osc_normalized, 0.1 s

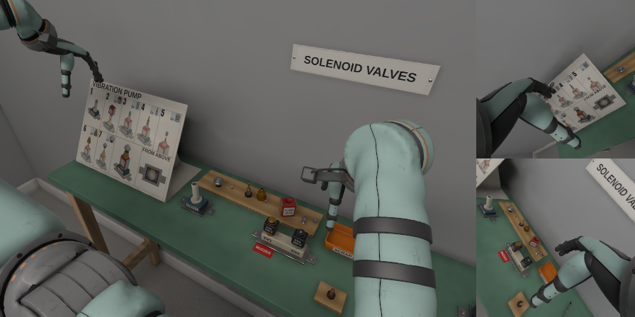R 399 -429 258, -4 8 -100, 95 31 -1, 81, tips 13 -10 103, 20 89 104, 5 90 105. L 359 152 370, 0 0 -100, -98 -19 0, 81, tips 13 10 103, 18 -89 104, 3 -90 105. Base. Camera -1 -476 617, 70 41 -58, 52 -86 1

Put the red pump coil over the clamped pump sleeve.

[0.092, 0.083, -0.086, 0.011, -0.013, 0.111, -1.00, 0.000, 0.000, 0.000, 0.000, 0.000, 0.000, 0.000, 0.000, 0.000, 0.002, -0.001, 0.000, 0.000, 0.000, 0.000, -1.00, 0.000, 0.000, 0.000, 0.000, 0.000, 0.000, 0.000, 0.000, 0.000, 0.000, 0.000, 0.000]
